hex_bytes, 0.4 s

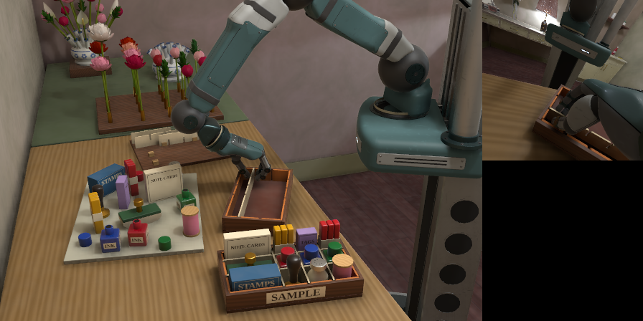R 14 599 1158, 13 94 33, 99 -9 -14, 11, tips 15 34 124, 21 61 125, 5 60 125. Base. Camera 637, -1 44 90, 100 2 0

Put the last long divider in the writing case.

86780D6FA82A7EF82BBFB8017BF8117FF8138037F1832801800800800
